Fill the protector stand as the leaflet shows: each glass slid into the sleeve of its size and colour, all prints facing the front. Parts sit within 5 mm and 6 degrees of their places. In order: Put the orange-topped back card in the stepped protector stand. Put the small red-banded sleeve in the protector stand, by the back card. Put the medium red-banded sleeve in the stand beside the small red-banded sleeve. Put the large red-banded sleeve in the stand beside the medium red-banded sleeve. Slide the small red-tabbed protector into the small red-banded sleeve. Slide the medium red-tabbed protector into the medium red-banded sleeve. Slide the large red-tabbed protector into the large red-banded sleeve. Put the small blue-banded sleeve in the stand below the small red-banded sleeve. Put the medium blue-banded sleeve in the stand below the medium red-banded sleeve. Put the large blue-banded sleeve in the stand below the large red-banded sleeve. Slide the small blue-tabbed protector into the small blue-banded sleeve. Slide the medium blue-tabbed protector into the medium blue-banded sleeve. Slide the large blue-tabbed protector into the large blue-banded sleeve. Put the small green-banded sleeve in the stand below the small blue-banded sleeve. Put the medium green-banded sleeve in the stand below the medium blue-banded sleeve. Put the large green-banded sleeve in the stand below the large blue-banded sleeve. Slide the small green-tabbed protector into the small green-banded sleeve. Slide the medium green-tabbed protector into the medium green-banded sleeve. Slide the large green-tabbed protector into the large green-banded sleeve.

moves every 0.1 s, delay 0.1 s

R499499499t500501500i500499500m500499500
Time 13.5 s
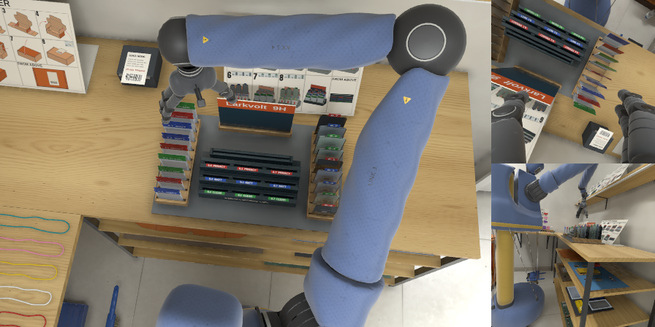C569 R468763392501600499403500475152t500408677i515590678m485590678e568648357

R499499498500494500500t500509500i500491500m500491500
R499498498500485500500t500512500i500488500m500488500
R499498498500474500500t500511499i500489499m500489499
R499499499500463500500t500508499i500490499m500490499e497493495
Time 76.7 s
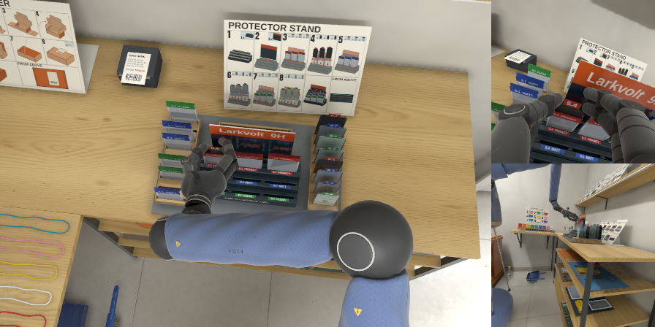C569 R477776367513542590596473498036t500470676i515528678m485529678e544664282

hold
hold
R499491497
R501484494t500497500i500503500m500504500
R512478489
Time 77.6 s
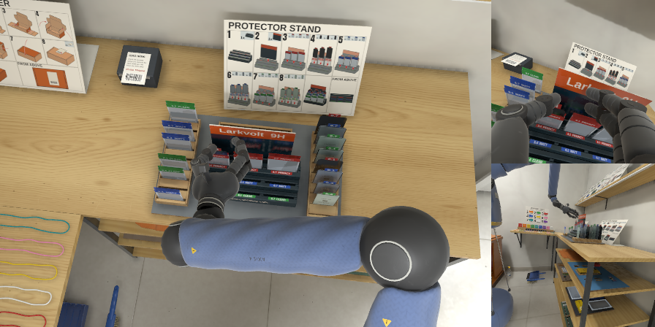C569 R491765362513542590596473499044t500466677i515532678m485533678e561654275

R552493493499501500500e556497489
R552495494e557500489
R552498495e559504487
R553501498e561509486
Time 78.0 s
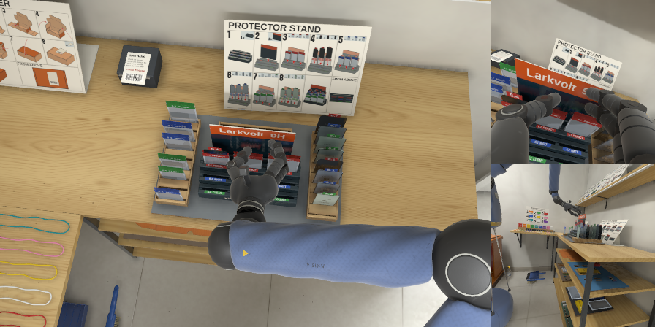C569 R513763359513543590596473498044t500466677i515532678m485533678e584652270

R553503501e563514485
R553507503e563518484
R551511504e561524484
R548517506e559528484
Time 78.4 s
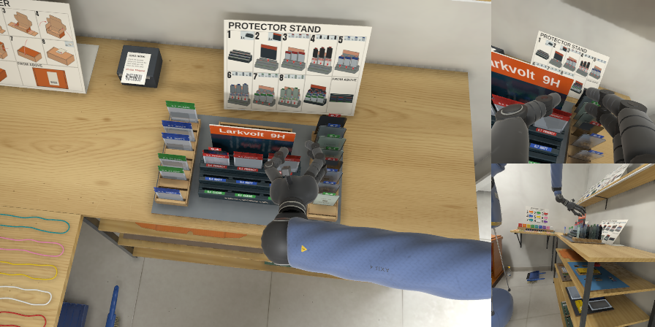C569 R537766360514543589596473498044t500466676i515532678m485533678e610658263

R544522507e557533485
R536526507e556547490
R527527506e552557494
R515523504501500501500e536548498
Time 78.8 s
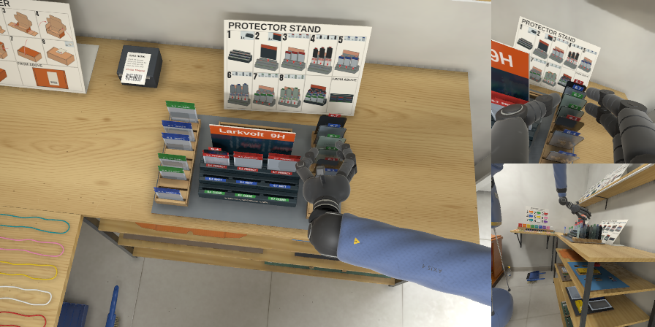C569 R554776363514543589596473498044t500466676i515532678m485533678e631676259

R504515500501500501500e520531500
R498506498e509517501
R497500498
hold
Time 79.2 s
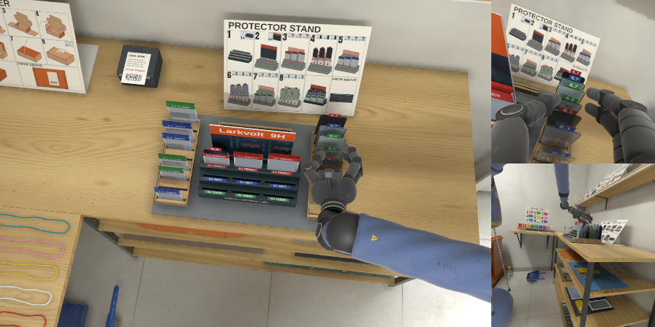C569 R557783364514543589596474498044t500466676i515532678m485533678e636683259

hold
R499505498502500500500e506513501
R498510498503500499500t500503500i500497500m500497500e508522503
R498511498i500497499m500497499e510524502
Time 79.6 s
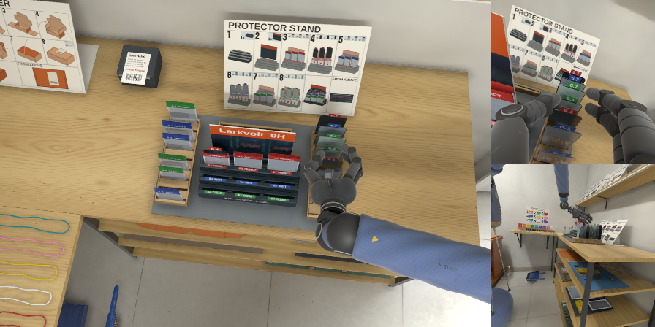C569 R557784364514541590596474497044t500466676i515532678m485533678e637687260

R498509499501500500500i500497500m500497500e510520500
Rt500502499i500497499m500497499
R498500498t500501500i500499500m500499500
hold
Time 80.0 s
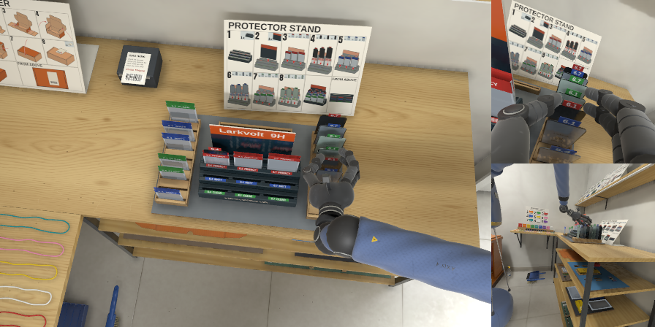C569 R557788364514540591596473497037t500470676i515529678m485529678e639692260

Rt500503500i500497500m500497500
Rt500504500i500496500m500496500
Rt500504500i500496500m500496500
Rt500501500i500499500m500499500
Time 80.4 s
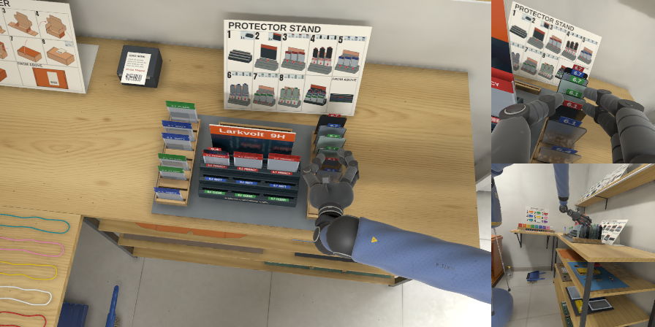C569 R556788364514540591596473497031t500473676i515526678m485526678e639692260

Rt500502500i500499500m500498500
Ri500498500
hold
Rt500502499m500497499
Rt500503499
hold
Ri500499500
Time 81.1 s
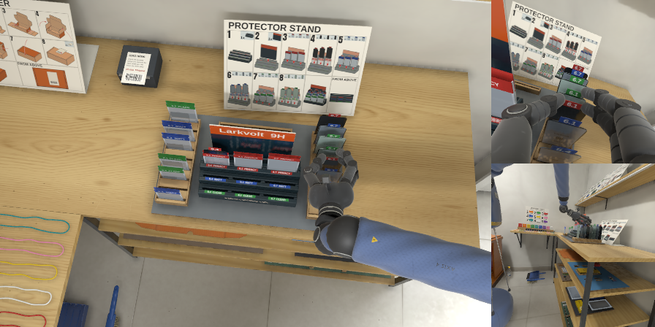C569 R556788364514540591596474497027t500475676i515523678m485526678e639692260

hold
hold
hold
R498497498
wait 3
R498491499e509509495
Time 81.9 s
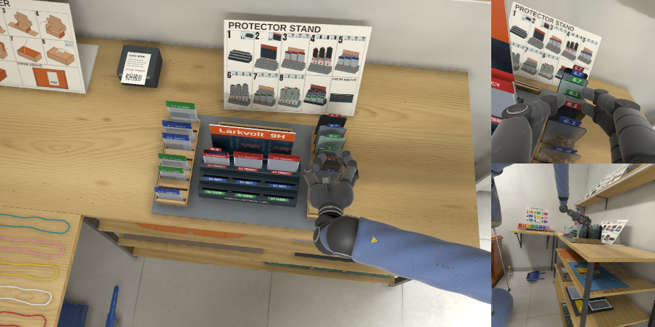C569 R556788364514540591596473497027t500475676i515522678m485526678e639691260

R498482498e515515492
R500474498e518520491
R499466498e514510491
R498459499e507494491
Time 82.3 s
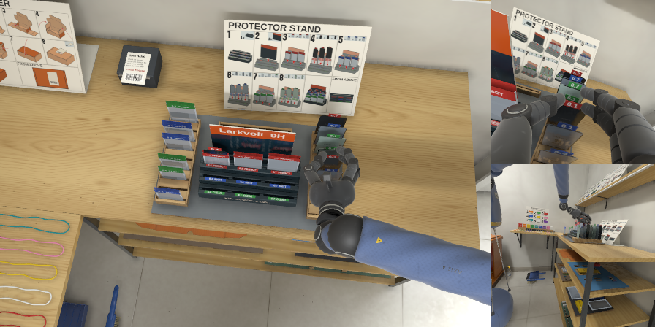C569 R556780364514540591596474497027t500475676i515522678m485526678e644696257

R495452499e502482491
R493448498e498477492
R492446498e496475493
R489447497e492473495
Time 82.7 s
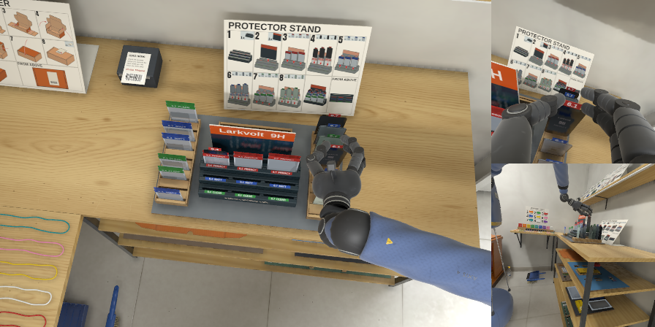C569 R555760364513540591596474498027t500475676i515522678m485526678e643686254

R484448496499501500500e487470497
R479454496e480465499
R475459496e477466501
R467466495e467459503
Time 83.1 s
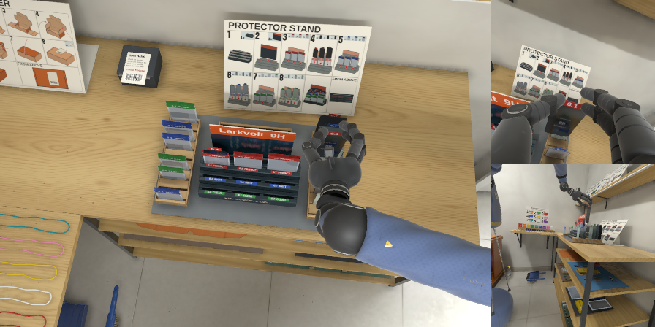C569 R548740363513541590597474498027t500475676i515522678m485526678e634671254

R460472494e458457505
R453478495499500500500e454465510
R449486496e452477516
R449494498e450484520
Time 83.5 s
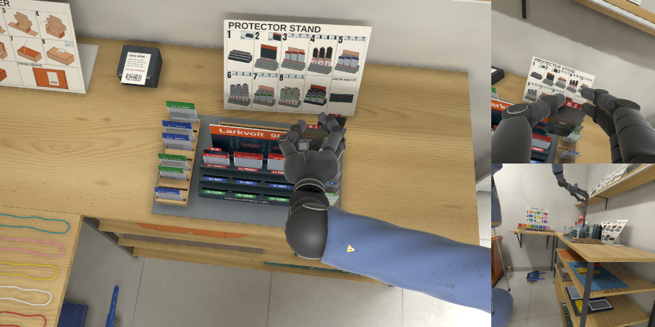C569 R531729361513541590597474498027t500475676i515522678m485526678e614655258

R448500500e448489521
R450504501e445484515
R453508500e442476506
R462509500500500500500e447475500
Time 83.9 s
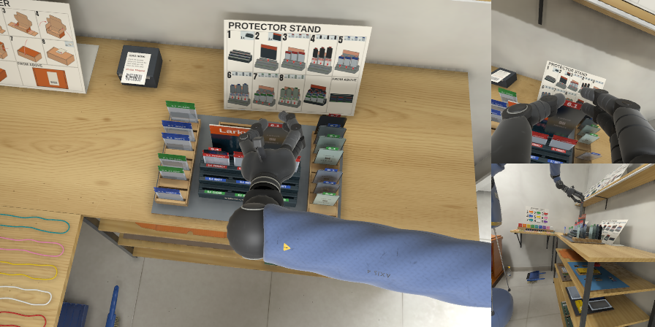C569 R510730362514542590597474497027t500475676i515522678m485526678e589646263

R470512499499500500500e455481498
R482513500e472492501
R493513500
R500509499
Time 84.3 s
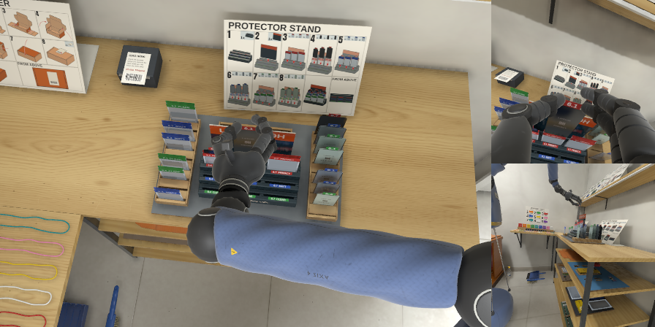C569 R499736363514542590596474497027t500475676i515522678m485526678e575641263

hold
hold
hold
R495501499500501498500
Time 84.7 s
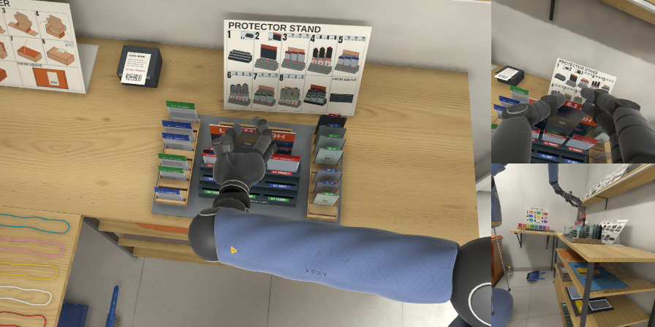C569 R499738363514542590597474497027t500475676i515522678m485526678e575641264

R494504499500502496500
R495506499
R499506499
R502504501500500499500
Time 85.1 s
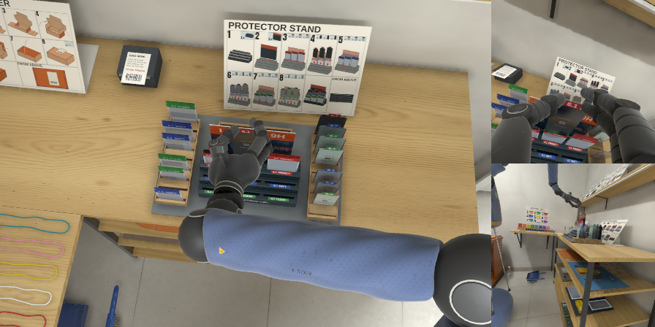C569 R498740363517542589596471496027t500475676i515522678m485526678e570642265

R501502503
R499500504
R499499505
R499498505
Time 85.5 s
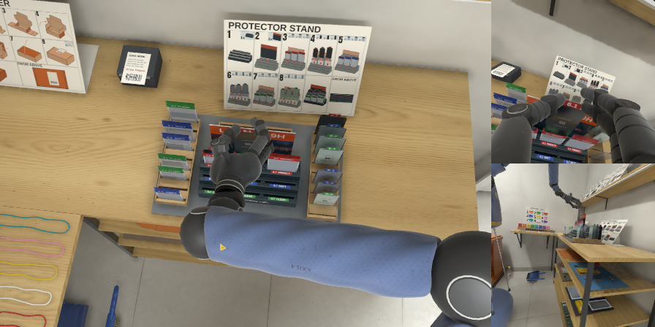C569 R499741365517542589595470496027t500475676i515522678m485526678e570643266

R499499504
R499502501
R499504499
R499504498
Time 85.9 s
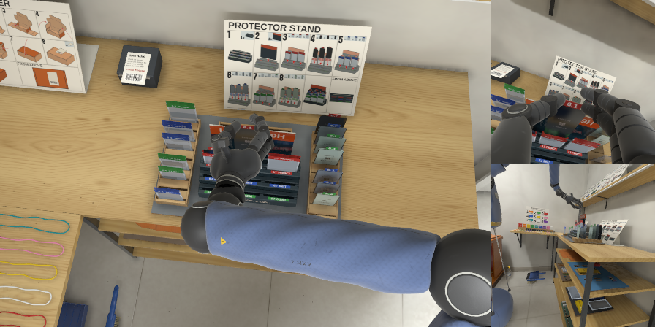C569 R499742367517542589595470496027t500475676i515522678m485526678e570644267

R498504497
hold
hold
hold
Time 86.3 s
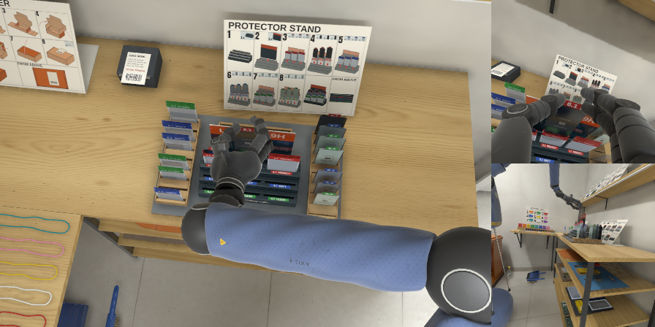C569 R499744366517542589595470496027t500475676i515522678m485526678e570645268

hold
R499503498
R499510498
R499520497e495510509
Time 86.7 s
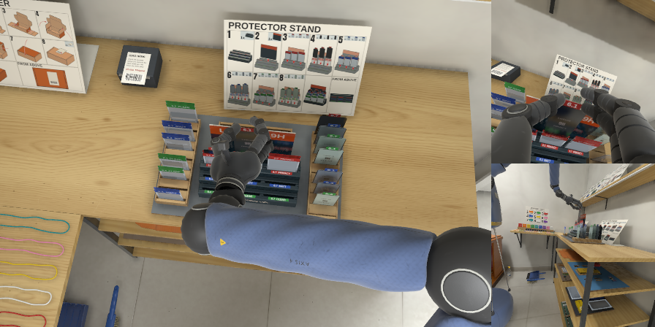C569 R499744366517542589595470496027t500475676i515522678m485526678e570645268

R500529496e493514512
R500534496e492519515
R499537497e491522517
R499537498e490523517
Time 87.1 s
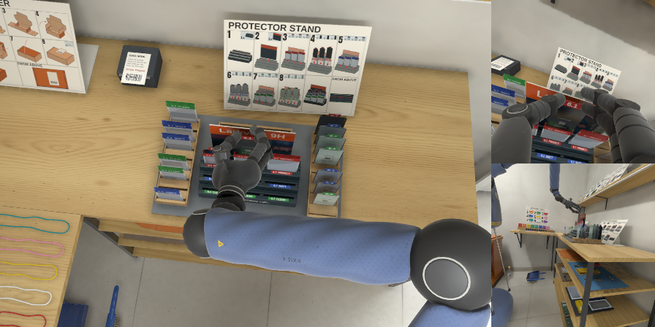C569 R499758365517542589595470496027t500475676i515522678m485526678e565652274

R499534498e491521516
R499524498
R499514497t500501500
R499505498m500499500
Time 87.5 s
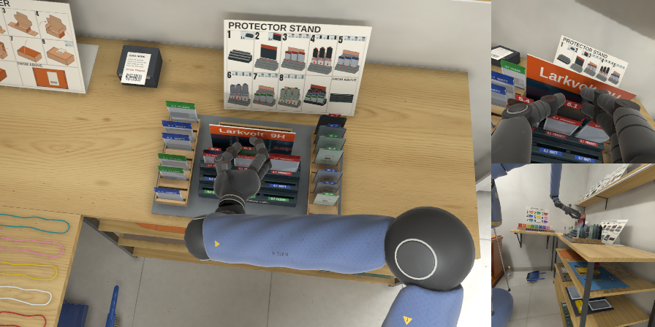C569 R499771365517542589595470496027t500475676i515522678m485526678e561659279

R499501498t500499500i500501500m500501500
Rt500498500i500503500m500502500
Rt500496500i500504500m500504500
hold
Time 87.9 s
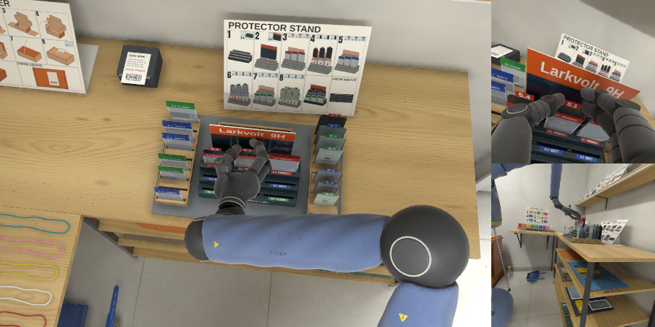C569 R499772365517542589595470496030t500473676i515524678m485527678e561659279

Ri500504500m500501500
Rt500499500
Rt500499500i500503500
hold
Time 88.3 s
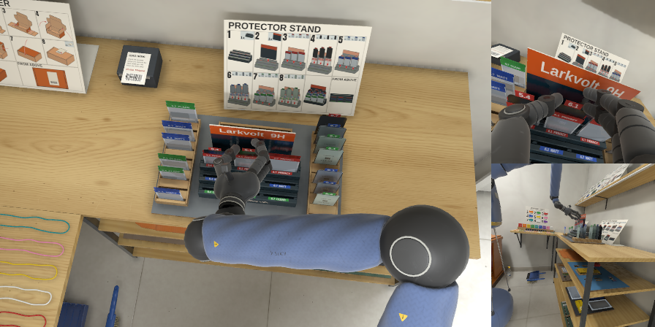C569 R499772365517542589595470496036t500470676i515528678m485529678e561659279

hold
R499491496
R500483494t500497500i500503500m500503500
R509472492
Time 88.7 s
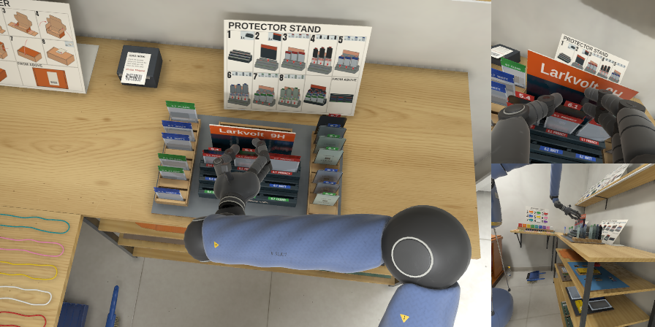C569 R499769364517542589595470496038t500469676i515530678m485530678e562657278

R521464492t500497500i500503500m500503500
R532462498500500501500e549483479
R539465505e557489479
R542473515500500501500e560499482
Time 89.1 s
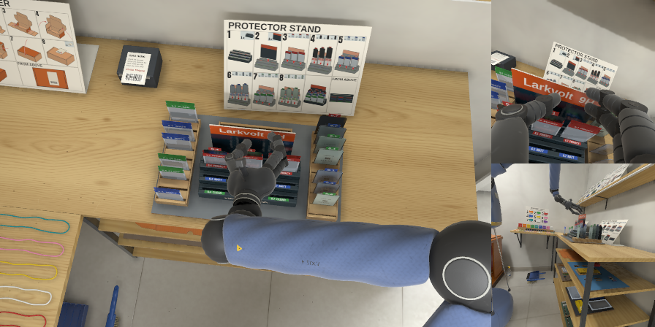C569 R512755363516542589596471496044t500466676i515532678m485532678e580649269

R543481522e559507485
R543491527500499501500e556514488
R542498530
R542505531
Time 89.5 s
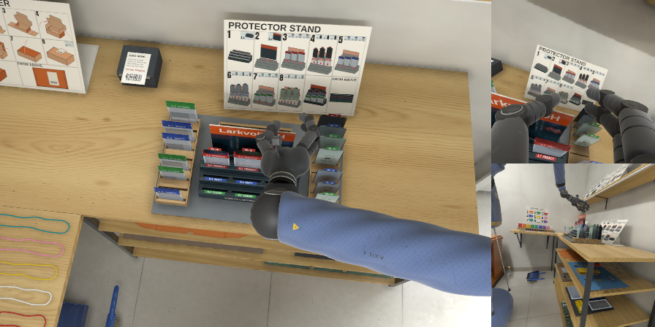C569 R531751375516543589596472497044t500466676i515533678m485532678e602653263

R540511531501499501500e555546500
R538518530e562566504
R538525528e560574504
R535531524501499501500e545558500
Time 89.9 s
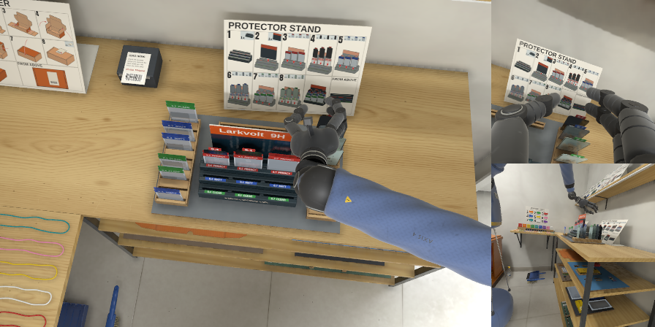C569 R547759388515543589596473497044t500466676i515533678m485533678e625676264

R530536519e531543498
R524537514e529547498
R518535510e523542499
R512528505
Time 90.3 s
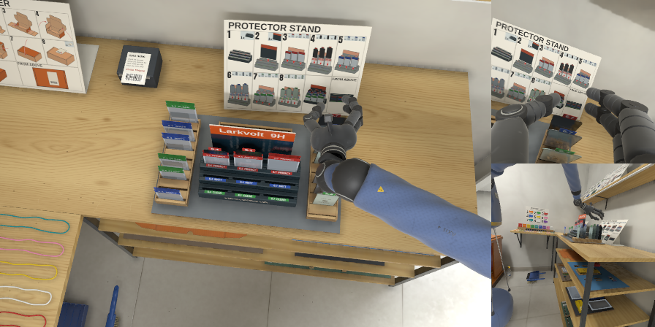C569 R559774396514543589596473497044t500466676i515533678m485533678e635693263

R503517500
R498508498
R497501498
hold
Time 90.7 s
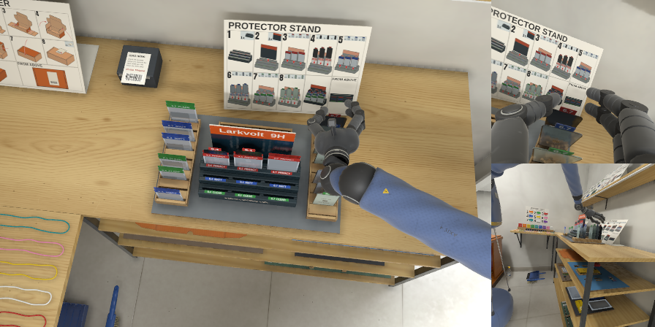C569 R560779396514542590596474498044t500466676i515533678m485533678e637696264

hold
R498504499501500501500
R497510499502500501500t500503500i500497500m500497500
R498512498i500498500
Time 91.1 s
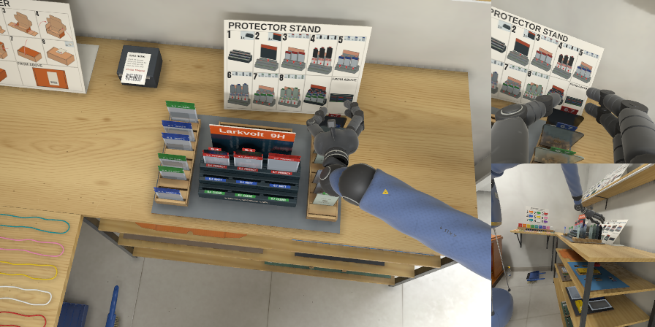C569 R560782396513541590597475497043t500466676i515532678m485532678e637697264

R498509498i500497500
R498503499t500502500m500498500
Rt500503500i500498500m500497500
Rt500500501i500499500m500499500
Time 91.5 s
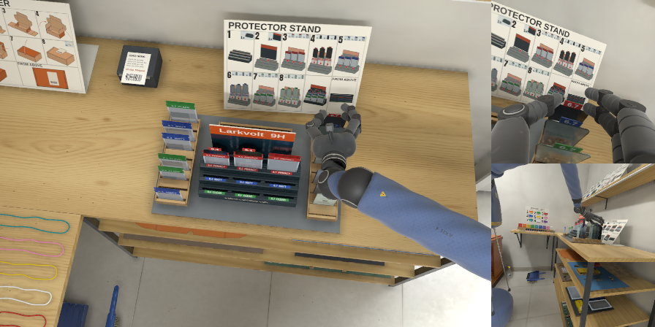C569 R560785396513541590597475497036t500470676i515529678m485528678e637699265

R499498498t500503500i500497500m500496500
Rt500504500i500496500m500496500
Ri500496500m500496500
Ri500499500m500498499
Rt500503499i500499500m500498499
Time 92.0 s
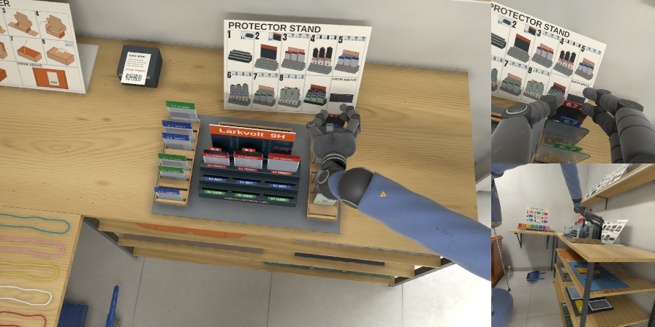C569 R560785396513541590597475497030t500473677i515525678m485526678e637699265

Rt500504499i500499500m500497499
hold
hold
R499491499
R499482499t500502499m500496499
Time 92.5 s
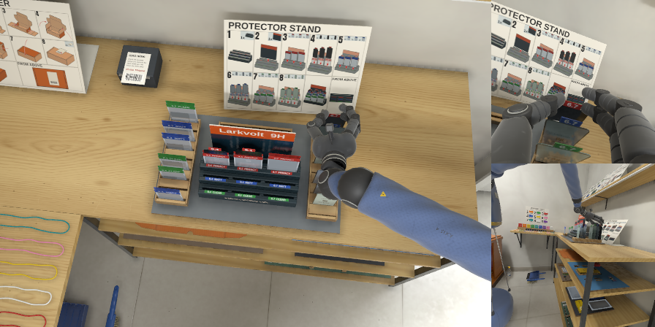C569 R560785396513541590597475497028t500475676i515524678m485526678e637698264

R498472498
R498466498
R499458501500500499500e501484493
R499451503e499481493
